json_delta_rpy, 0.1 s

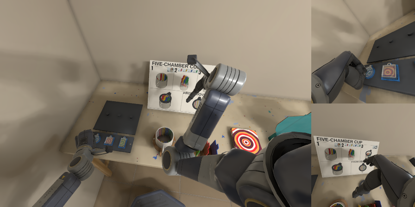R 456 -281 1097, 27 25 -93, 64 -77 -2, 96, tips 15 -12 123, 21 106 124, 4 106 125, -13 107 122, -28 104 102. L 485 217 845, 39 6 -92, -91 -13 -39, 0, tips 21 -44 80, 17 -46 124, 6 -44 74, -10 -40 66, -23 -38 60. Base. Camera 107 -19 1516, 61 -16 -78, -25 -97 0

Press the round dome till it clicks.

{"right": {"position": {"x": -0.5, "y": -0.1, "z": 0.2}}, "left": {"position": {"x": 0.3, "y": 0.5, "z": -4.0}, "index": {"index_x": 0.1, "index_y": 1.0, "index_z": -0.4}}}
